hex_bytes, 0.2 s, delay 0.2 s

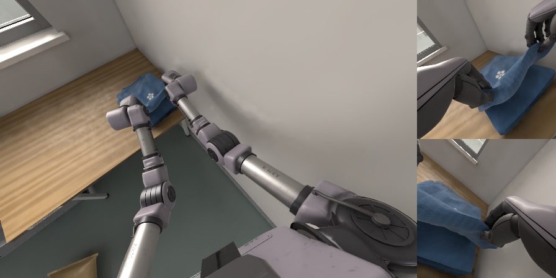R -214 610 540, -23 93 28, -64 -36 68, 3, tips 14 40 124, 21 59 126, 5 58 126, -11 52 122, -29 51 110. L -339 611 406, 8 96 28, 45 22 -87, 4, tips 15 -38 125, 21 -56 127, 5 -58 125, -12 -57 120, -29 -50 109. Base. Camera 776, 0 93 36, 100 0 0

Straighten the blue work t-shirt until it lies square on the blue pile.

7F685B7B07ED7F67E7FFF80180C8008008008008008008008008008008008008008017B779F7EE7CB7C2FFF800800800800800800800800800800800800800800800800800800
